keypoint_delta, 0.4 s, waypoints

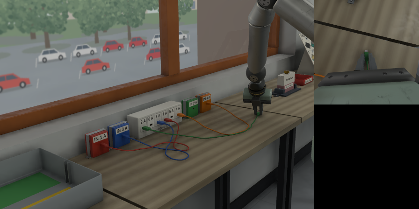R 420 487 1562, 19 87 46, 93 0 -38, 12. Base. Camera 1255, -1 27 96, 100 4 0

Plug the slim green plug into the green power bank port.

R469446489485501499466501516 B500499500
